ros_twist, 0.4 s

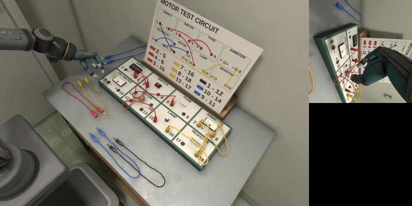R 475 95 142, -1 -70 -71, 100 3 -5, 13, tips 13 21 104, 13 57 106, 5 37 62. Base. Camera 217 -392 744, 42 33 -84, 67 -74 4

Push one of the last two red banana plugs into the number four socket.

twist: {linear: {x: -0.102, y: -0.035, z: -0.183}, angular: {x: 0.05, y: -0.06, z: 0.07}}
gripper: {position: 0.012}
thumb: {thumb_x: 0.000, thumb_y: 0.000, thumb_z: 0.000}
index: {index_x: 0.000, index_y: 0.000, index_z: 0.000}
middle: {middle_x: 0.000, middle_y: 0.000, middle_z: 0.000}
cmd_vel: {linear: {x: 0.000, y: 0.000}, angular: {z: 0.000}}
